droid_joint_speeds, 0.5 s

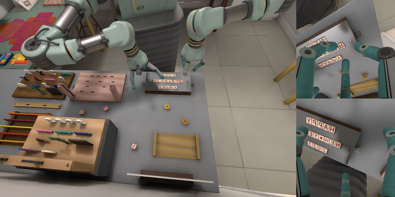R joints 81 40 -90 139 -138 93 14, 361 -90 101, 15 27 -95, -49 -81 -31, 142, tips 0 -82 146, 71 41 147, -71 41 146. L joints 92 34 -98 127 -125 101 137, 379 116 110, 0 0 -100, 25 97 1, 39, tips 0 27 147, 24 -13 147, -23 -14 147. Torso joints 349. Base. Camera 786 -138 640, -49 5 -87, 22 97 -7

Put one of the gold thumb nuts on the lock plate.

[0.00, 0.02, 0.00, 0.00, 0.01, -0.01, -0.01, 0.00, 0.000, 0.000, 0.000, 0.000, 0.000, 0.000, 0.000, 0.000, 0.000, 0.00, -0.02, 0.00, -0.01, 0.00, 0.01, 0.00, 0.73, 0.000, 0.000, 0.000, 0.000, 0.000, 0.000, 0.000, 0.000, 0.000, 0.000, -0.006, -0.020, -0.087]
